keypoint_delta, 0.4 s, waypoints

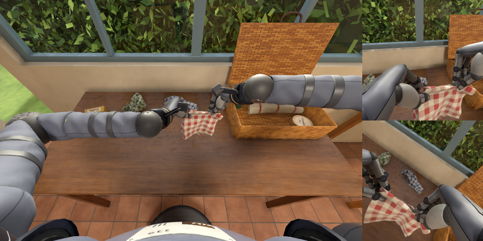R 130 419 381, -20 98 -3, -16 0 99, 0, tips 18 37 125, 25 48 125, 4 47 124, -12 48 122, -27 49 109. L 29 422 368, 61 76 22, 13 18 -97, 0, tips 15 -37 125, 20 -51 126, 5 -50 126, -13 -47 121, -28 -49 109. Base. Head 0 52. Camera 693, 0 79 62, 100 0 0

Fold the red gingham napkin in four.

R496488504506501501506501501t499522491i494488494m501496498r500500500l500500500 L500483521494508476497510477t503470487i500517493m500508496r500500500l500499500 B500500500
